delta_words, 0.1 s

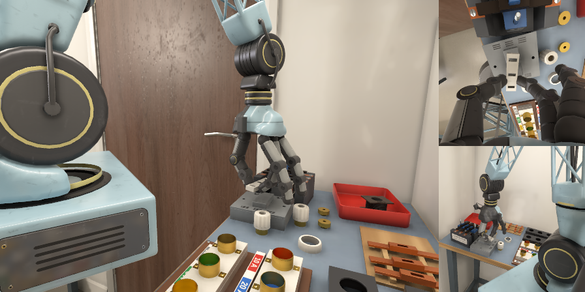R 87 175 538, 1 100 -1, 73 -2 -68, 14, tips 0 -21 174, 30 95 176, 0 17 178, -30 94 176. Camera 264, 0 17 99, 100 0 0

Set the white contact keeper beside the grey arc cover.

R left 7 down 10 near 9 cw 12 close 14t500533482i500500500m500450466r500499500
